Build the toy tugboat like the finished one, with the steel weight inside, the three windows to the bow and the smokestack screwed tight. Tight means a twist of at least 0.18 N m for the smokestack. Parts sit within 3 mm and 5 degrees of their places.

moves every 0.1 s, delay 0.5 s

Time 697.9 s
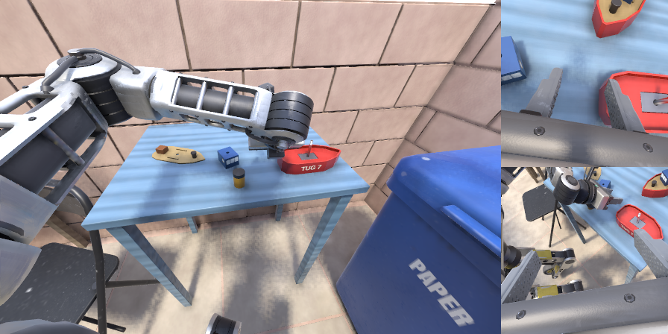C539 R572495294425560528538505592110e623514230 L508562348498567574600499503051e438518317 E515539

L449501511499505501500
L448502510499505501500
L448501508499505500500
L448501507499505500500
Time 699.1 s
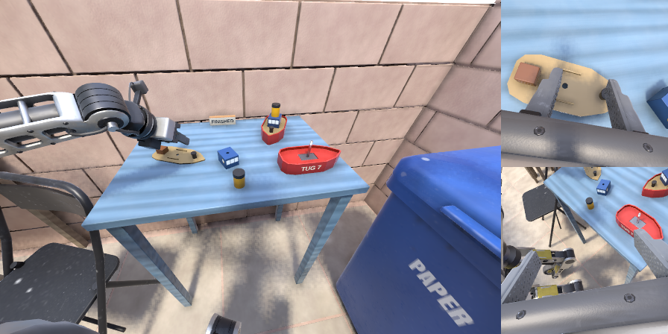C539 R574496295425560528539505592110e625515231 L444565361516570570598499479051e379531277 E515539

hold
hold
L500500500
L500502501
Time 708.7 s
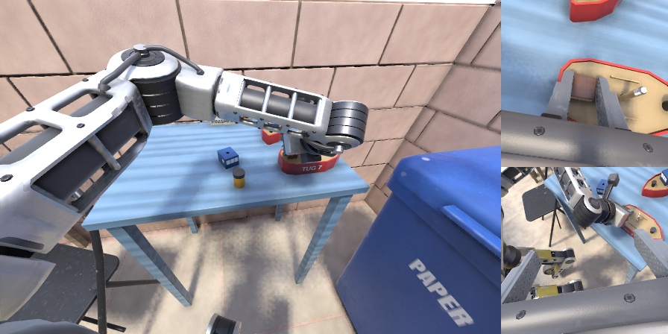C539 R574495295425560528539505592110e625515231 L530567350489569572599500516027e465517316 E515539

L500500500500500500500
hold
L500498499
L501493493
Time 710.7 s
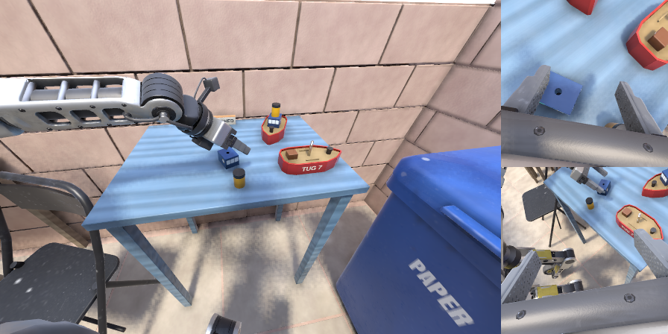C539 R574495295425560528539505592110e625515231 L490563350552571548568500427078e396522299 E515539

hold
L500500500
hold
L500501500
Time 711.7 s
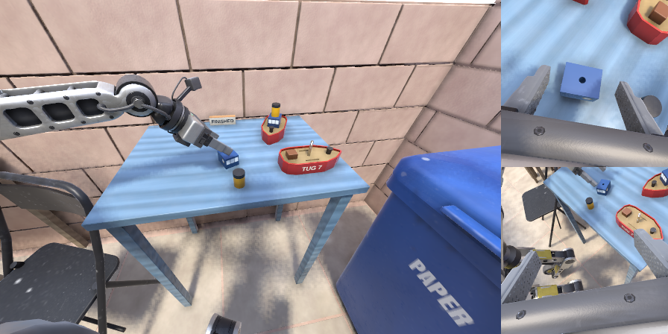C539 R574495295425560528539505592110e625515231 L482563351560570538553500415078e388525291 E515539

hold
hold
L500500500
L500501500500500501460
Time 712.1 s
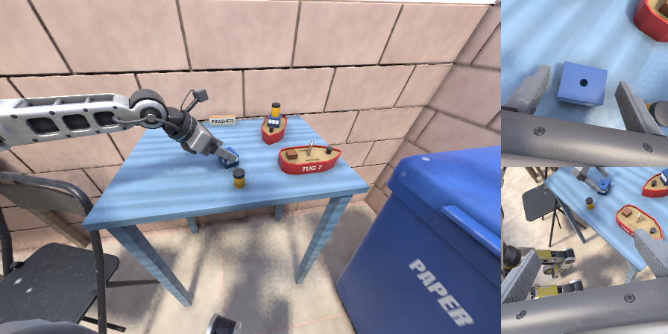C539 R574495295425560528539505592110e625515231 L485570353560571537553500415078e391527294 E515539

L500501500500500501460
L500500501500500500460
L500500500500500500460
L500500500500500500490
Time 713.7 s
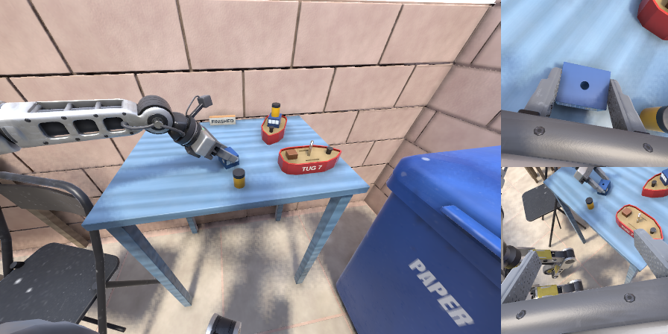C539 R574495295425560528539505592110e625515231 L486573353560571538553501415053e392527296 E515539

L542478501500474499500e558471527
L543480500500474499500
L544482500500474500500
L544486499500474500500
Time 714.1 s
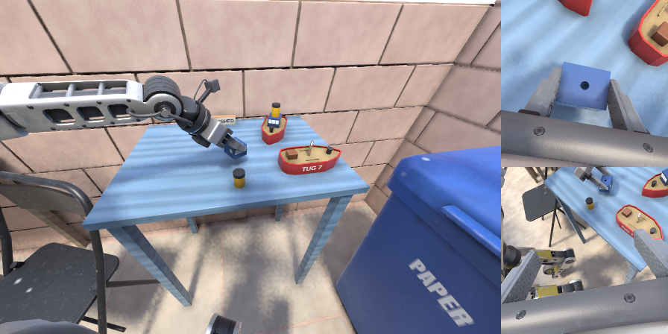C539 R574495295425560528539505592110e625515231 L493563354553571546565500424053e398522301 E515539

L545490498500475500500
L545495497501476500500
L541499497501478500500
L534503497500482499500
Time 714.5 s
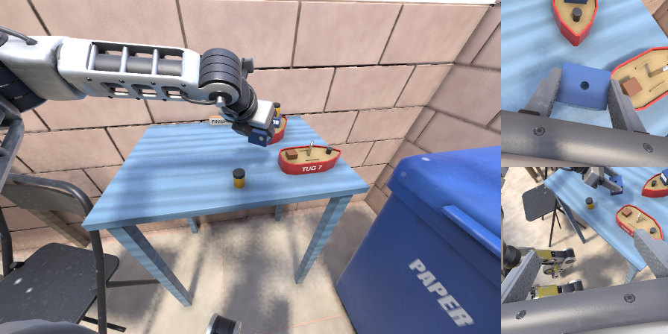C539 R574495295425560528539505592110e625515231 L511553354532571563589500454053e422510312 E515539

L525503498500486499500
L518503498500490500500
L512502499500494500500
L507501500501497500500
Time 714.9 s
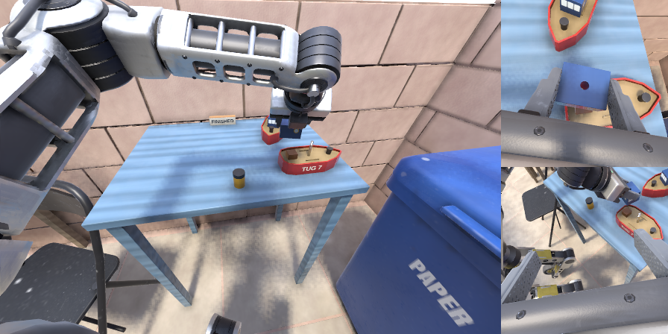C539 R574496295425560528539505592110e625515231 L530549353507571570599501490053e454504314 E515539

hold
L501500500500500500500
hold
hold
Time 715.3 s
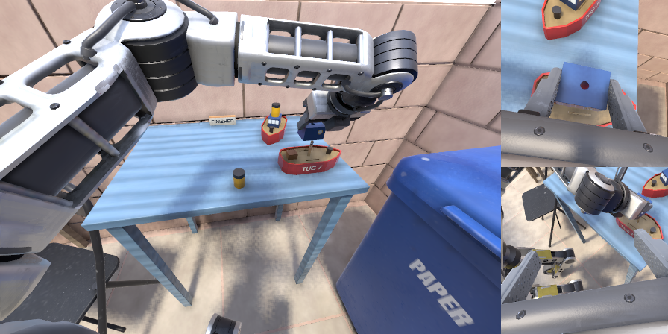C539 R574496295425560528539505592110e625515231 L542550352491571570599500513053e475506309 E515539

L500503500
L500506500
L500509500
L500511500
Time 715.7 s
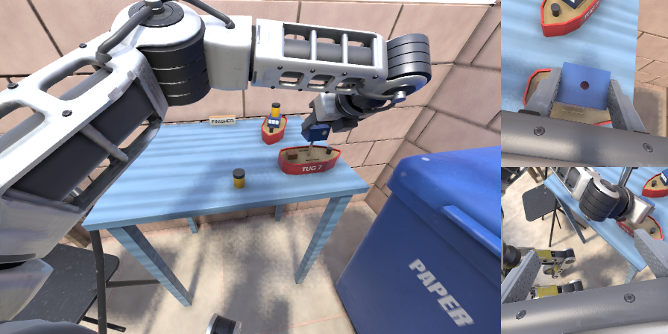C539 R574496295425560528539505592110e625515231 L543550352489571570599500516053e478507308 E515539

L500516500
L500522500499501499500
L500524500e500508503
L500530500
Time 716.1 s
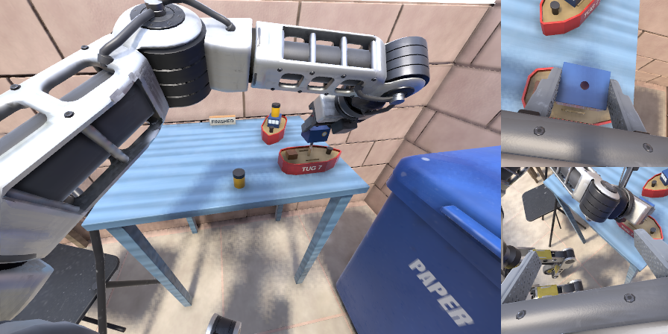C539 R574496295425560528539505592110e625515231 L544551352489571570599500515053e478508308 E515539

L500534500
L500536500495500501515
hold
L500518505
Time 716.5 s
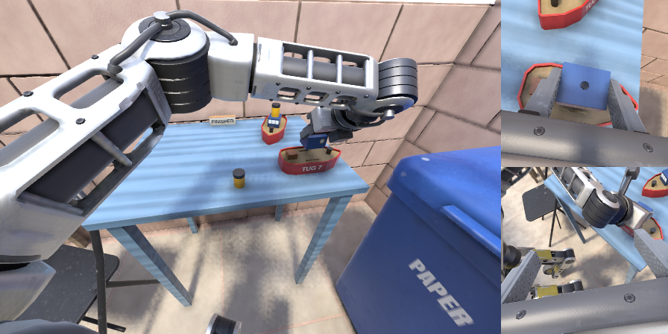C539 R574495295425560528539505592110e625515231 L544556352490570570599499515053e478510309 E515539

hold
hold
hold
L500499500
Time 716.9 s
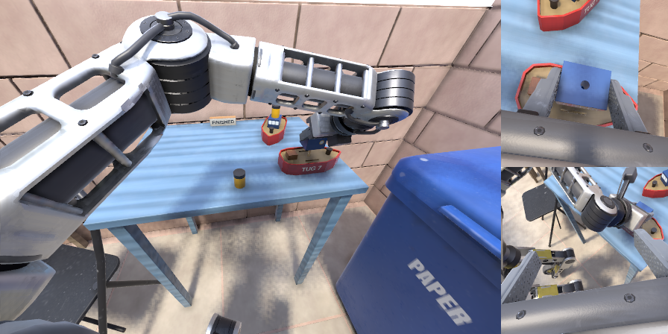C539 R574496295425560529539504592110e625515232 L544557353490567573599498515054e479512310 E515539

hold
hold
R491508502499495497460 L501492493
R481516505498489494460 L500484485
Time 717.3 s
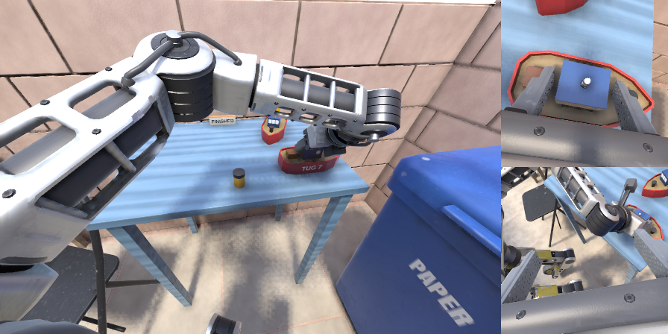C539 R572495295425560528538505592110e623514230 L541565351489571570599500515068e476513309 E515539

R469525510498483491460 L489478479500502500500
R462531512498478488484 L474477479499504500500
R458535513499476486500 L460481484500506500500
R458535514500476486500 L453487490500508500500
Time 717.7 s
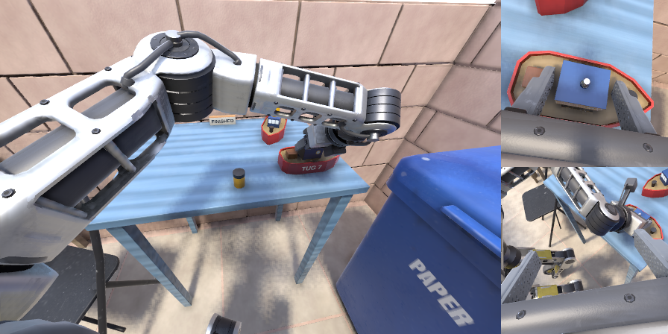C539 R572495295425560528538505592110e623514230 L541564351489571570599500515068e476513309 E515539

R460535514501476487500e473493542 L450490493500508500500
R460534514502475487500e469493540 L449492494499508500500
R460534514504475487500e465495540 L449493495499508501500
R460534516505476488500e462497538 L450492497500508501500
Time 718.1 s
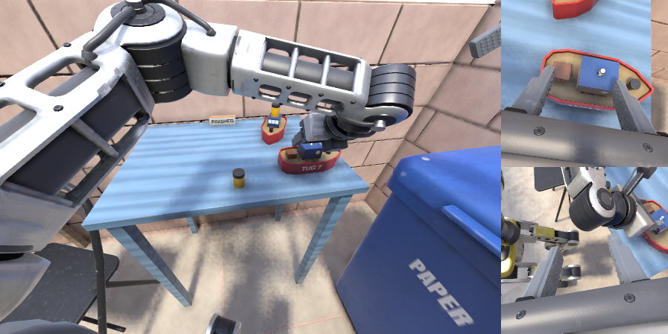C539 R558506299431572505512504599054e619512242 L534555343493571570599500511068e470506310 E515539

R461534517506476488500 L452491499500508500500
R461534517507476488500 L454490501500508500500
R460533517508476489500 L455488506500508501500e442507478
R460533518509476490500 L455486508500508501500
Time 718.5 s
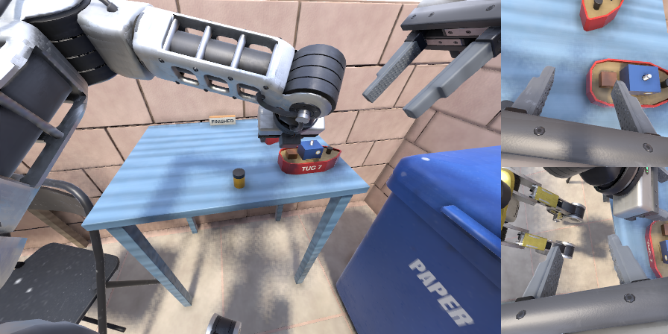C539 R543522306448584484476503597054e610510260 L515552340501571570600499499068e448502313 E515539

R461533519511476491500 L452486507499507500500
R460533519512476492500 L448488503499507500500
R459533520512476493500 L445490497500508500500
R460532520512477494500 L444493492501508500500
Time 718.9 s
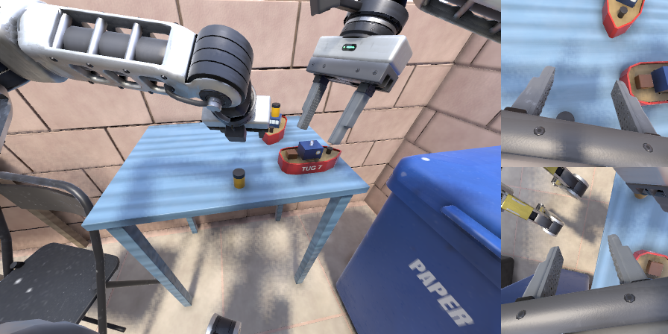C539 R526536313471593477443503582054e592510276 L495548341510571570599500486068e421503309 E515539

R465527517511480496500 L452498488500507500500
R473520514509484498500 L464501485500505501500
R483513509506490499500 L478503485500503501500
R491508505503495499500 L488505487
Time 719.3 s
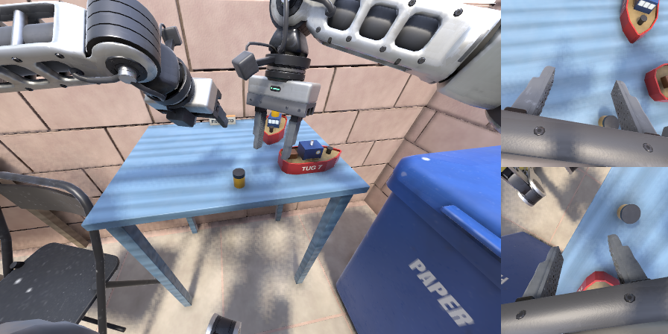C539 R507550320491599486418501557054e570511285 L472541342517571568597500475068e395510295 E515539

R496503502501498500500 L496504492
L499502497500500500500
hold
hold
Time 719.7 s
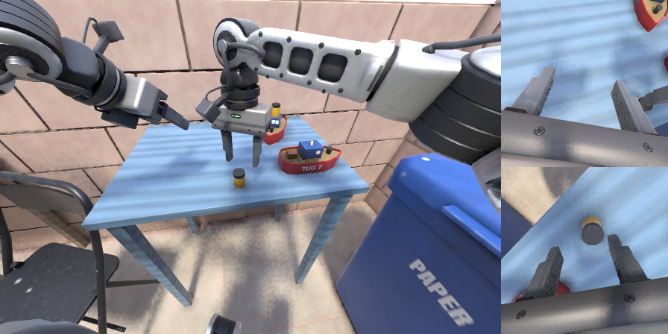C539 R493560327500600498405500533054e554514288 L454540337524571567594500466068e378524276 E515539

hold
hold
R501509500
R501517500
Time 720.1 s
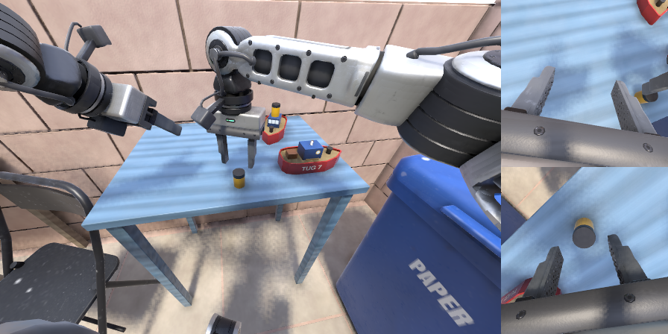C539 R491562328500600500404500530054e551515288 L452542334524571567594500466068e376528272 E515539

R501522500
R500522500
R500517500
R500510499
R500504500
hold
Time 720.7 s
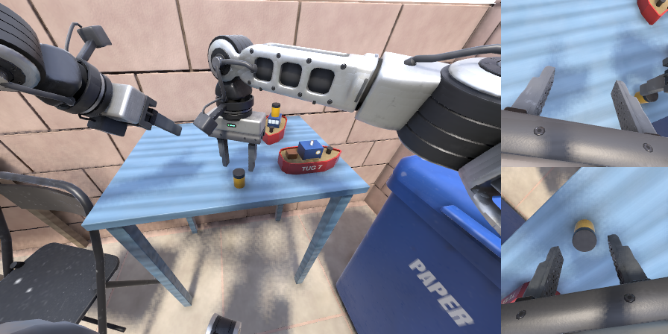C539 R492564328500600500405500530054e552517289 L452542334524571566594500466068e376528272 E515539

R500500500
R500500500500500500460
R500501500501500500460
R500501500500500500460
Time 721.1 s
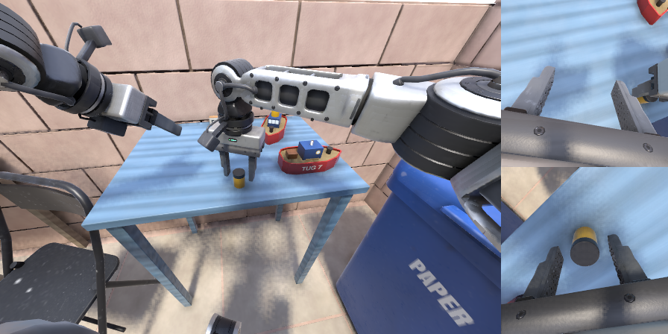C539 R492572328500600500405500530054e553520289 L452542334524571566594500466068e376528272 E515539

R500501500500500500490
R500501500500500500490
R500501500500500500490
hold
